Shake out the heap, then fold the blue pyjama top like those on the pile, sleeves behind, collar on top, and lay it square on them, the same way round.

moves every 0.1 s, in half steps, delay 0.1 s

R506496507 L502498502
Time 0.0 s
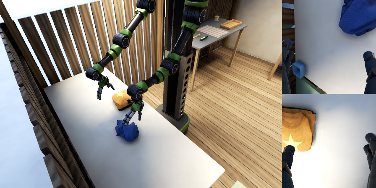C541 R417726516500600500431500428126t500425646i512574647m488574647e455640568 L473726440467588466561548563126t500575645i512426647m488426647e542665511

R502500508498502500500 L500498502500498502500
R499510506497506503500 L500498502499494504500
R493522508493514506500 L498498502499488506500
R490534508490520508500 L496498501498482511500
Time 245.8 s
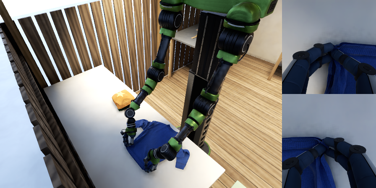C541 R459777429465590473439500579000t500486644i512500645m488499646e518682513 L496777380465590474439500580000t500512644i512499646m488499645e583683430

Rt500488502i500523502m500520501 Lt500517502i500474501m500479502
Rt500485502i500523502m500523501 Lt500519502i500475501m500476502
Rt500492501i500513500m500514500 Lt500510501i500486500m500486501
Ri500505500m500507500 Lt500503500i500495500m500493500
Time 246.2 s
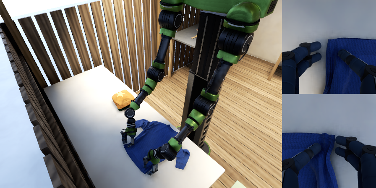C541 R458777429465590473439500579030t500475645i512523647m488521646e518682513 L496777380465590473439500580036t500528645i512475647m488476647e583683430

hold
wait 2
R500482502 L500486502t500508500i500491500m500491500
R501464504 L502470502t500517500i500483500m500483500
R499442506 L504448501t500524500i500476500m500476500
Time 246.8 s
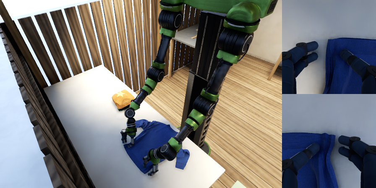C541 R458776429465590473439500579035t500473645i512525646m488525646e518682513 L496776380465590473439500580043t500531645i512471647m488471647e583683430

R500428510 L508430498t500527500i500473500m500473500
R499434516502504498500 L516418497502500502500t500523500i500475500m500478500
R499446525505506493500 L525414493503502503500t500516499i500484499m500484499
R496462540506510489500 L541416489506504507500i500492499
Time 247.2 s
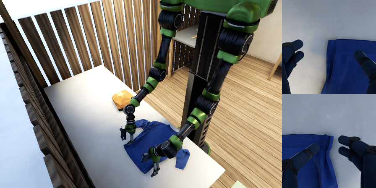C541 R458767430465590474439500579035t500473645i512525646m488525646e522684518 L496767380464590474439499580102t500560646i512441648m488441647e588685433

R495470554508512488500 L554418486508506509500
R497478570509514486500 L572424484508506510500t500501500m500498500
R497480582509514486500 L584426484508508510500
R501484590509514486500 L593430486508508510500
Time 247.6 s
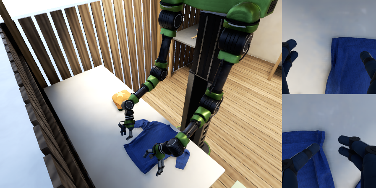C541 R458762438470593479444501583035t500473645i512525646m488525646e525686522 L503755378460589478441494581118t500568645i512433647m488433647e595687437

R500486594509514486500 L597430487508508510500
R503492591511516485500 L596434491508506510500
R504496587511516483500 L593436494510508510500
R507502580511516483500 L588438499511510512500
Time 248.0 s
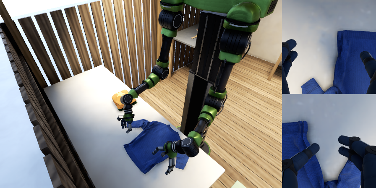C541 R458760452476596485450501587035t500473645i512525646m488525646e528688528 L518744376454587484445487583119t500568645i512433647m488432647e602689441

R511508579510518481500 L587440506513512514500
R514516577508518480500 L588442512516512517500
R516522576508518480500 L590444517518512517500
R520528571508518480500 L587448522516512517500
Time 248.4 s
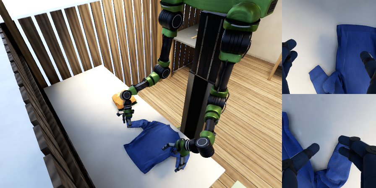C541 R459761464484598492459501591035t500473645i512525646m488525646e531688532 L531734376447585492451478584119t500568645i512433647m488432647e606689444

R518528566508516482500 L581454523516512515500
R516526554507514486500 L564466521511508512500
R513522542506510489500 L540480514508506507500
R510514527 L518490508
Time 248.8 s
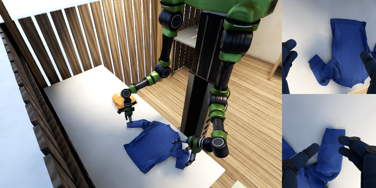C541 R462765475494600497467501594035t500473645i512525646m488525646e533689534 L544727380440580502459467585119t500568645i512433647m488432647e608689446

hold
hold
hold
hold
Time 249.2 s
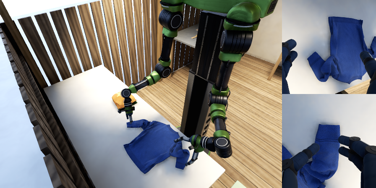C541 R463767478497600499470500595035t500473645i512525646m488525646e533689535 L546726380439579504460465585119t500568645i512433647m488432647e609690447

R500504500t500502500i500499500m500499500
R496510501t500506498i500496499m500496499
R494520499t500502500i500499500m500499500
R492526500t500505499i500496499m500496499
R492534500t500498501i500501501m500501501
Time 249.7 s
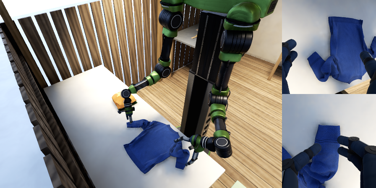C541 R463768478497600499469500595029t500477644i512523646m488523646e532689534 L546726381439579504460465585119t500568645i512433647m488432647e609690447

R492536500
R494536499
R496534501
R498530500
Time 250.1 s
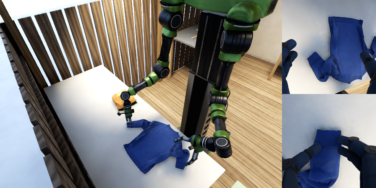C541 R461774477497600499469500595031t500476645i512524647m488523647e529688533 L546726380439579504460465585119t500568645i512433647m488432647e609690447

R500524500
hold
R502506502
hold
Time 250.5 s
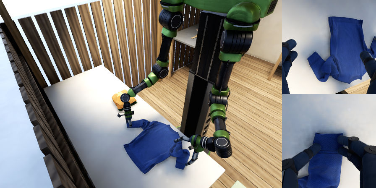C541 R461778477497600499470500595031t500475645i512524647m488524647e527688532 L546726380439579504460465585119t500568645i512433647m488432647e609690447

hold
Rt500505500i500494500m500495500
hold
Rt500505500i500494500m500495500
Rt500505500i500494500m500495500
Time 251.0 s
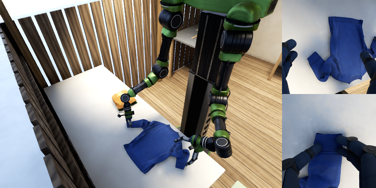C541 R461778477497600499469500595025t500479645i512520647m488521647e527688532 L546726381439579504460465585119t500568645i512433647m488432647e609690447

Rt500505500i500494500m500495500 L502498502
Rt500505500i500494500m500495500
Rt500505500i500494500m500495500
Rt500505500i500494500m500495500
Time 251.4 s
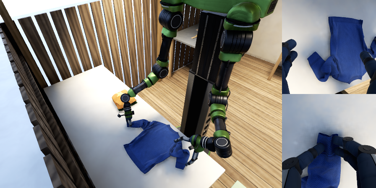C541 R461778477497600499469500595013t500484645i512514647m488515647e527688532 L546726380439579504460465585119t500568645i512433647m488432647e609690447

Rt500505500i500494500m500495500
Rt500505500i500494500m500495500
Rt500505500i500494500m500495500
Rt500505500i500494499m500495500
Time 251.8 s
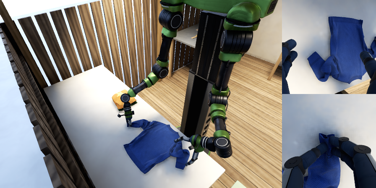C541 R461778477497600499469500595002t500490646i512508647m488510647e527688532 L546726380439579504460465585119t500568645i512433647m488432647e609690447

Rt500506500i500493499m500495500
Rt500502499m500494500
Ri500497498m500493499
Rt500506498i500495498m500496499
Rt500515494i500489495m500491496
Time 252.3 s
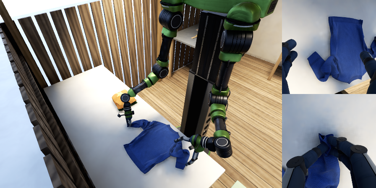C541 R461778477497600499469500595000t500490647i512506648m488507648e527688532 L546726381439579504460465585119t500568645i512433647m488432647e609689447

Rt500524488i500482491m500485491
Rt500528484i500477488m500480489
R500502502t500527484
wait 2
R502490502498500502500 L502498500500498500500
R504478499499498504500 L502498498502494500500
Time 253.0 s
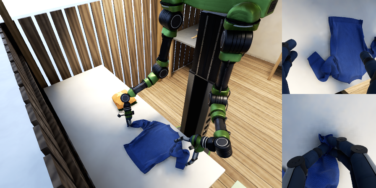C541 R461778477497600499469500595000t500492646i512505648m488505647e527688532 L546726380439579504460465585119t500568645i512433647m488432647e609690447

R505458497498496509500 L503498493502492500500
R507440494496494511500 L504496491503488497500
R512426491495494513500 L508496488503486497500
R516418488493492516500 L507496486505484497500
